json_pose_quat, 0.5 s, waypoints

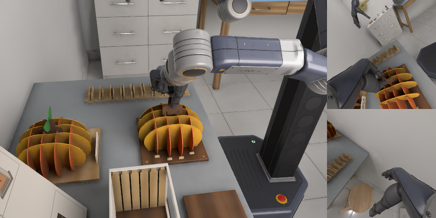R 501 -137 252, 0 0 -100, 100 0 0, 96, tips 15 -12 123, 21 106 124, 4 106 125, -13 107 122, -28 104 102. L 446 317 126, 1 -10 -100, -20 97 -10, 0, tips 15 -40 124, 17 -52 126, 6 -45 64, -10 -42 57, -22 -41 52. Base. Camera 530 898 539, -8 -80 -60, -100 8 3
{"right": {"position": [0.501, -0.137, 0.252], "rotation": [0.000, -0.707, -0.707, 0.001], "gripper": 0.096, "thumb": [0.015, -0.012, 0.123], "index": [0.021, 0.106, 0.124], "middle": [0.004, 0.106, 0.125], "ring": [-0.013, 0.107, 0.122], "little": [-0.028, 0.104, 0.102]}, "left": {"position": [0.446, 0.317, 0.126], "rotation": [0.000, -0.102, 0.994, -0.048], "gripper": 0.000, "thumb": [0.015, -0.040, 0.124], "index": [0.017, -0.052, 0.126], "middle": [0.006, -0.045, 0.064], "ring": [-0.010, -0.042, 0.057], "little": [-0.022, -0.041, 0.052]}, "base": [0.000, 0.000, 0.000]}

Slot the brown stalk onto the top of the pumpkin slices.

{"right": {"position": [0.501, -0.138, 0.252], "rotation": [0.000, -0.707, -0.707, 0.002]}, "left": {"position": [0.446, 0.317, 0.112], "rotation": [0.004, -0.105, 0.993, -0.044], "gripper": 0.001, "thumb": [0.016, -0.046, 0.122], "index": [0.018, -0.046, 0.123], "middle": [0.006, -0.044, 0.065], "ring": [-0.010, -0.042, 0.058], "little": [-0.021, -0.041, 0.053]}}
